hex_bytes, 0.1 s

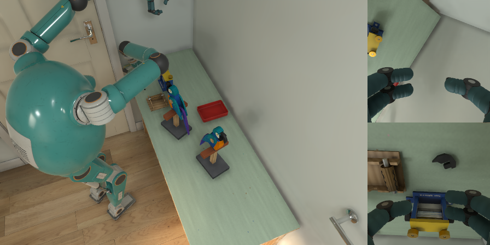R -222 1143 1169, 31 95 10, -43 5 90, 40, tips 0 -29 129, 12 28 130, -12 28 131. L -112 839 1364, 48 87 11, 55 -40 74, 38, tips 0 28 129, 12 -27 131, -12 -27 131. Base. Camera 1249, -1 80 60, 100 1 0

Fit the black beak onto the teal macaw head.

85489689E78F8266C9AE5800800800800800800800800800800800800800800800B19800800800800800800800800800800800800
